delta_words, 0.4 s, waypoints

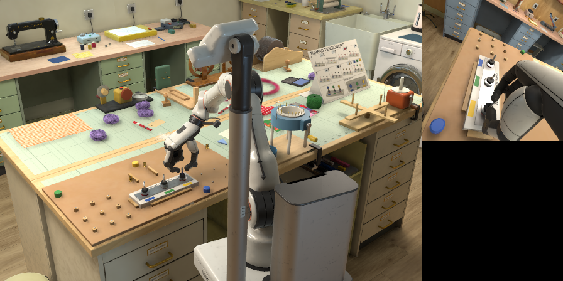R -113 971 1659, 5 99 -11, -93 0 -38, 7, tips 24 47 155, 25 85 157, 9 64 89, -14 60 80, -31 60 72. Base. Camera 1042, 0 45 89, 100 0 0

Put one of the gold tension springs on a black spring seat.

R right 14 up 36 away 44 cw 10 open 4t500498500i499504500m500497514r500497510l501496508 B500500500
